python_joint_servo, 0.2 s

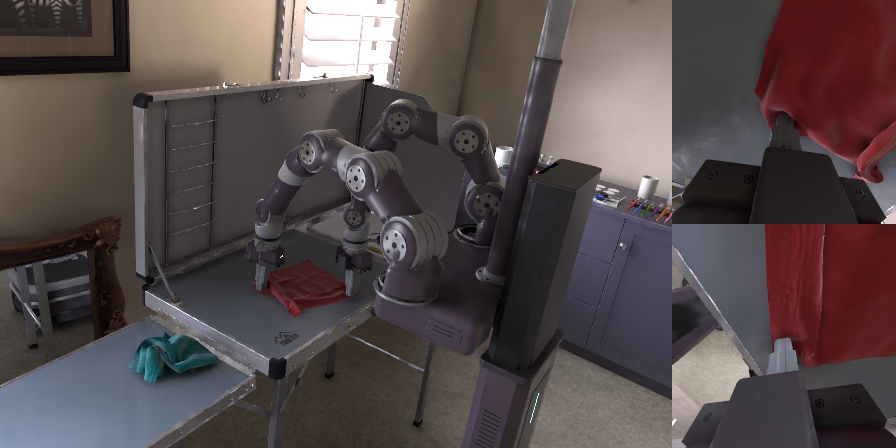R joints -21 29 44 99 1 12 -58, 344 -82 805, -6 -2 -100, 98 -21 -5, 0. L joints -14 55 21 71 0 29 -66, 536 73 803, 8 -2 -100, -98 -18 -7, 0. Torso joints 713. Base. Camera -389 1166 1580, 51 -78 -37, -81 -58 11
right.servo_j([-0.361, 0.498, 0.765, 1.719, 0.009, 0.216, -1.005])
right.gripper.move(0.000)
left.servo_j([-0.239, 0.957, 0.360, 1.243, 0.004, 0.499, -1.152])
left.gripper.move(0.000)
torso.move(0.713)
base.move(0.000, 0.000, 0.000)

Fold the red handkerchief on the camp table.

right.servo_j([-0.359, 0.501, 0.768, 1.719, 0.009, 0.210, -1.007])
left.servo_j([-0.230, 0.988, 0.341, 1.203, 0.005, 0.528, -1.162])
